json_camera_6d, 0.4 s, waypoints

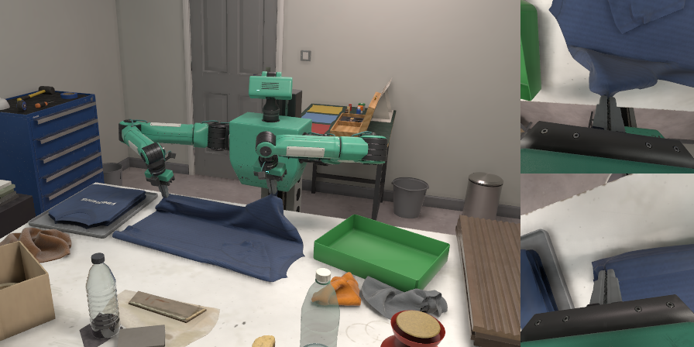R -397 86 2024, 12 79 60, 90 16 -40, 2. L 47 60 1799, 13 77 62, -90 -17 40, 3. Base. Camera 1687, 2 -94 -35
{"right": {"position": [-0.397, 0.086, 2.024], "rotation": [0.419, -0.588, 0.692, 0.900, 0.165, -0.404], "gripper": 0.002}, "left": {"position": [0.047, 0.060, 1.799], "rotation": [-0.414, 0.613, -0.672, -0.901, -0.171, 0.399], "gripper": 0.003}, "base": [0.000, 0.000, 0.000]}

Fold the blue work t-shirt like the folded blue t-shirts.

{"right": {"position": [-0.389, 0.081, 2.039], "rotation": [0.417, -0.590, 0.691, 0.900, 0.165, -0.403], "gripper": 0.001}, "left": {"position": [0.054, 0.055, 1.815], "rotation": [-0.415, 0.614, -0.671, -0.900, -0.172, 0.400], "gripper": 0.000}, "base": [0.018, 0.000, 0.002]}
